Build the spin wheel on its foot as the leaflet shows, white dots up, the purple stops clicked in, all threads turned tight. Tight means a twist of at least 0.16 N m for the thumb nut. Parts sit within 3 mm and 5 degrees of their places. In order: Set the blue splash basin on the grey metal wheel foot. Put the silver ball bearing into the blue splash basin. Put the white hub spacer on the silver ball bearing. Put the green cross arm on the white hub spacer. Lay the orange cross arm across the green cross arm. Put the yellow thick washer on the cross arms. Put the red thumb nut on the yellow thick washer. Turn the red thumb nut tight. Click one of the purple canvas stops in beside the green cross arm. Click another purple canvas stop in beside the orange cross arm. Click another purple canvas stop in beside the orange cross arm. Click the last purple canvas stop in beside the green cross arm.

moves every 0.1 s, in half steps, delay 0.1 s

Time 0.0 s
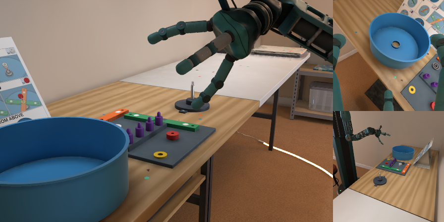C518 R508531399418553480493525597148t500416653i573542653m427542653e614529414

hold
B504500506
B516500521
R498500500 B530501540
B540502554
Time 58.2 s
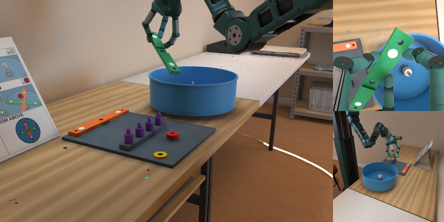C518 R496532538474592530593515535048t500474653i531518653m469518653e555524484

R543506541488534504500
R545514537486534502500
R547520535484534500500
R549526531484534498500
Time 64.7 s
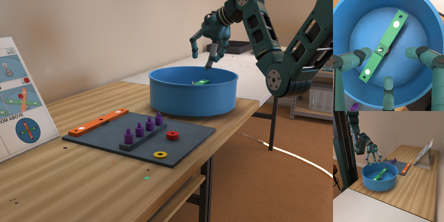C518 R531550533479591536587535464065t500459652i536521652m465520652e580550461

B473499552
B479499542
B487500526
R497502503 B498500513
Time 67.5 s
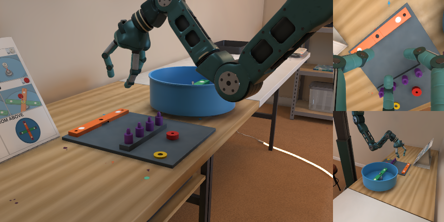C518 R470556490478596515597523488056t500465652i532518652m469518652e540543446

R475542543484528485500t500501500i499500500m501499500
R474546545485530486500t500506499i493496499m507496498
R473548547487530487500t500498501i502501501m498501501
R474544545489528488500
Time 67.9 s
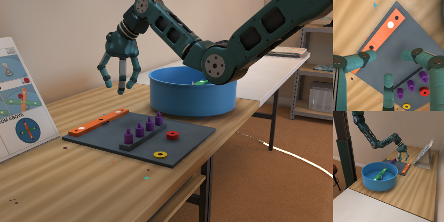C518 R466565498493600506594509466046t500469652i527516651m474515651e533533451

R479536537492524490500
R487524525497516493500
R493512512499508497500
hold
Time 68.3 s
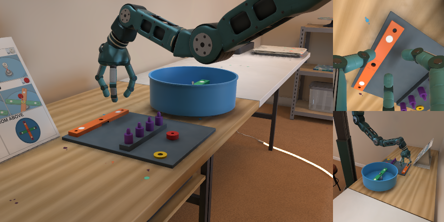C518 R462572505500600500588500452051t500466652i530517652m471517652e528525455

hold
hold
R497522501
R497542501
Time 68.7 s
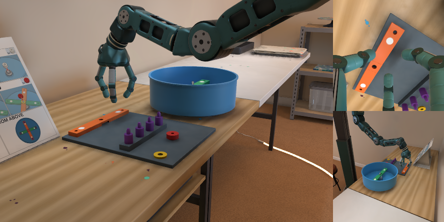C518 R462573505500600501588500452051t500466652i530517652m471517652e528525455

R498556499
R500556500
R501548498
R500532500
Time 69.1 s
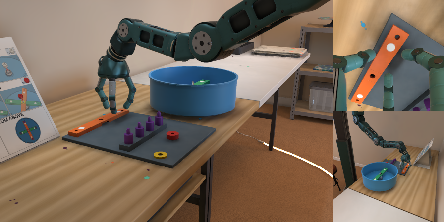C518 R462584505500600500588500452051t500466652i530517652m471517652e529526455

R500516500
hold
hold
Rt500508500
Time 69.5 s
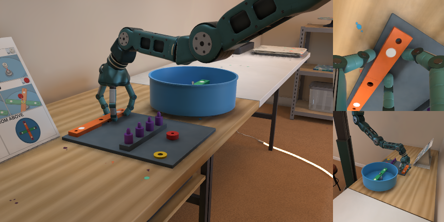C518 R462587505500600501588500452051t500466652i530517652m471517652e529526455

hold
Rt500508500
Rt500508500
Rt500508500
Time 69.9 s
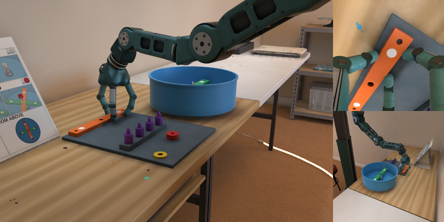C518 R462587505500600501588501452048t500472653i530517652m470517653e529526455

Rt500509499i499500500
Rt500512497
Rt500515495
Rt500516494i498499500m501500500
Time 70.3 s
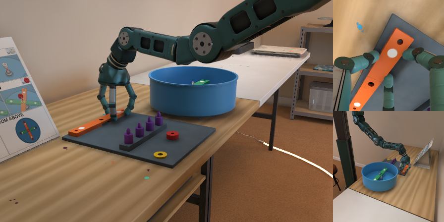C518 R462587505500600501588501452048t500474654i531518652m470517653e529526455

hold
hold
R500482488501496503500
R500464474503490507500
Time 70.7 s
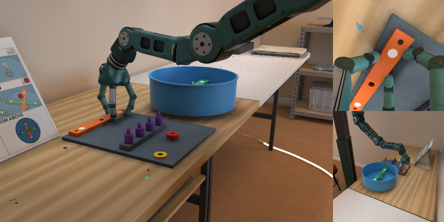C518 R462586504499600501588501453048t500474654i531518653m469518653e529527454

R500460451507480511500t500503498
R503466431511472516500t500505497
R504472422513468517500
R504472419514466516500t500508496
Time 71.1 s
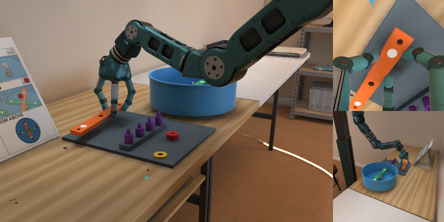C518 R462578492488599508594514470048t500473653i530518653m470518653e537541444

R502472418512466515500t500511495
R502472418512466515500t500514494i499499500
R502472418513466513500
R500472417512466510500
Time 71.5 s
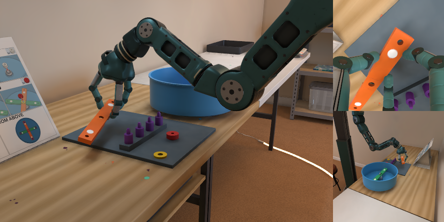C518 R462572475475596513597526496048t500474652i531518653m469518653e544550435

R500472417511464509500
R502470418510464506500t500504501
R503470417508464505500t500507501
R502470418508464503500
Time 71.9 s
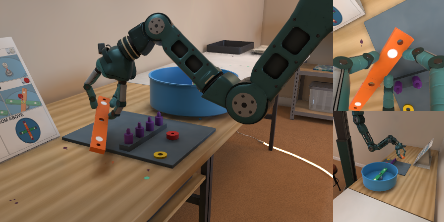C518 R463566457466593514592530523049t500473654i531518653m469518653e548554428

R502472418508462503500t500511497
R500470417509462501500t500513495
R500470417507464500500t500511495
R501470420507464500500
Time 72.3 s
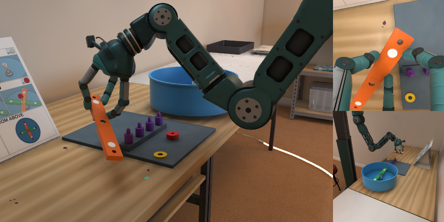C518 R463560439462592511582529549048t500474655i531518653m469518653e547554424

R501472420506464499500
R500472422507464497500
R501472423507462497500
R502474426507464497500
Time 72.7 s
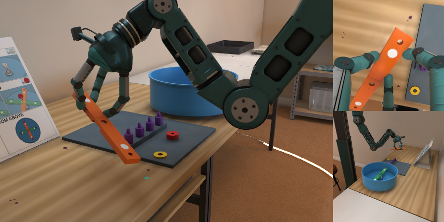C518 R463554422461592505566524571048t500474654i531518653m469518653e542553421

R501478439506472499500
R501484458503480499500
R499492478
R500498493498496499500
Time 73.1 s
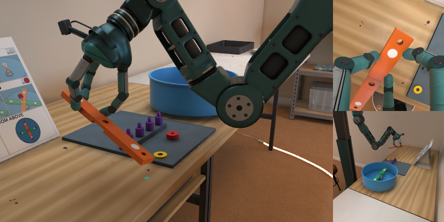C518 R463551413460592502555522581048t500474654i531518653m469518653e539551418

R500500500
hold
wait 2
B498500496
B491500486
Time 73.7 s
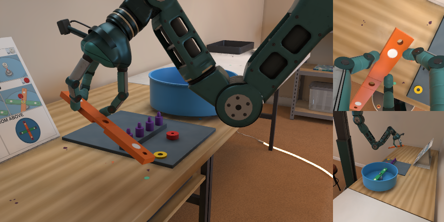C518 R463551413461592501554522581048t500474654i531518653m469518653e539551418

B480501469
R505496503 B471501454
B464502444
B458502435
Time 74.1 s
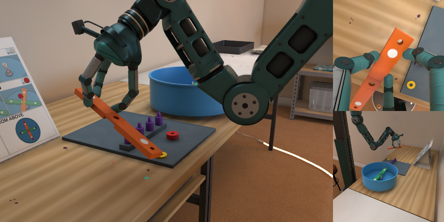C518 R472551426461592505562522575048t500474654i531518653m469518653e551551426

R502498501 B454503429
B454503428
B455503429
R500500500 B458503435
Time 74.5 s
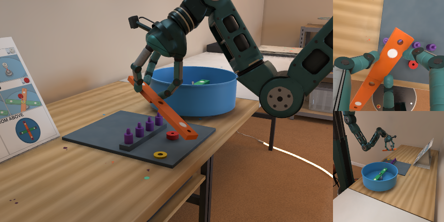C518 R498550452463592513576522561048t500474654i531518653m469518653e575551435

B463502443
B471501456
R496502497 B480501469
R494502497 B491500484
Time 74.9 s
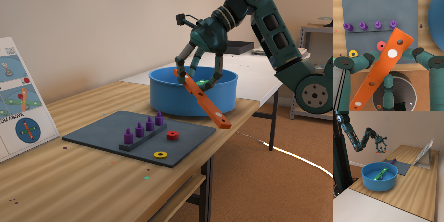C518 R521550467465592519585522548048t500474654i531518653m469518653e592551438

B498500492
R494502500 B502500488
B504500476
B505500463
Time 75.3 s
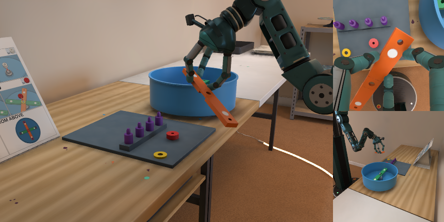C518 R523551471466592520587522545048t500474654i531518653m469518653e593551440

R502498502 B506500452
R502500504 B506500443
B508500436
B509500429
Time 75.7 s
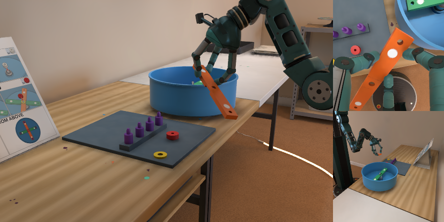C518 R533551489469592525592522532048t500474654i531518653m469518653e597551450

B509500424
B509500420
R502498500 B510500418
B511500418
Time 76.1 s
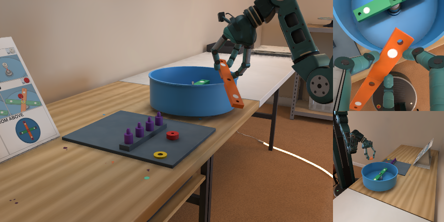C518 R552551514476592531597522511048t500474654i531518653m469518653e606551462

B510500419
B509500422
B509500427
B509500434
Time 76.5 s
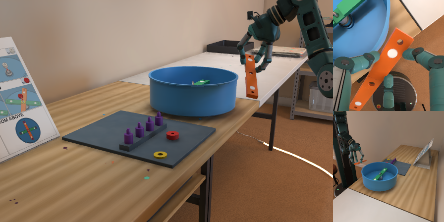C518 R577551535483592536597522489048t500474654i531518653m469518653e618551471

B507500442
B506500452
B505500463
B504500475
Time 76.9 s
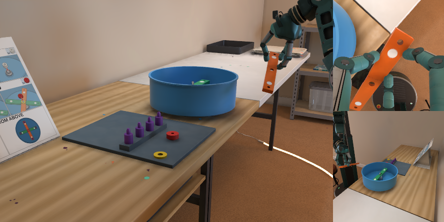C518 R597551546489592538594522473048t500474654i531518653m469518653e626551476

R499500498 B502500486
R496500498 B504500495
B515500499
B531500497
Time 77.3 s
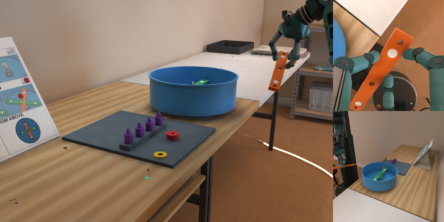C518 R601550549490592538593522470048t500474654i531518653m469518653e627551479

B546500492
B554500490
R500504508 B556499490
B553499490
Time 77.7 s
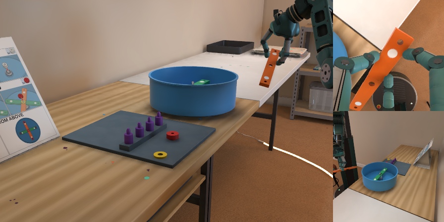C518 R597551568491592538592522469048t500474654i531518653m469518653e622551499

B545499492
B531500496
B514500498
hold
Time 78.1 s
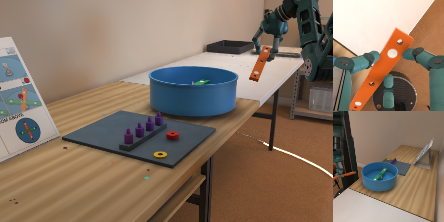C518 R595551585492592538592522467048t500474654i531518653m469518653e619551513

hold
hold
hold
hold
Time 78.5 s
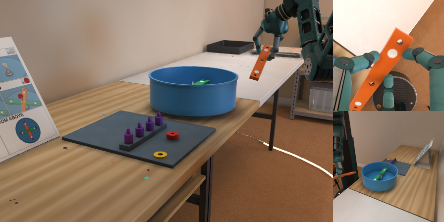C518 R596550584492592539592522467048t500474654i531518653m469518653e619551512

hold
hold
hold
hold
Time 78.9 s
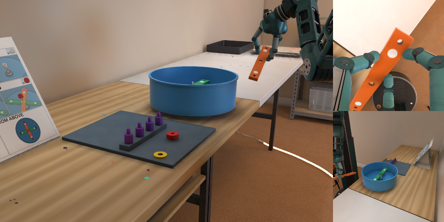C518 R596551584492592539592522467048t500474654i531518653m469518653e619551512

hold
R482492495500492497500
R462482489500482497500
R441474484502472496500
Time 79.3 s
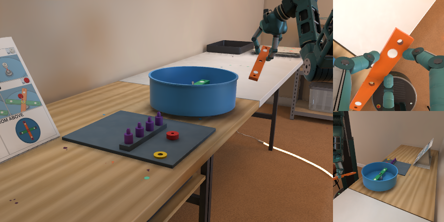C518 R593550584491592538593521471048t500474654i531518653m469518653e618550514

R431470483500468494500
R425470480502466493500
R424470481502464493500
R425472480502464493500
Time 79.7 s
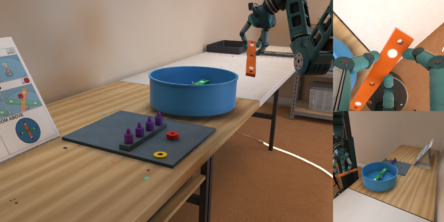C518 R579544580487592537598517493048t500474654i531518653m469518653e610545519

R425474480503464494500
R424478481503466494500
R424482481502466493500
R423486480502464493500
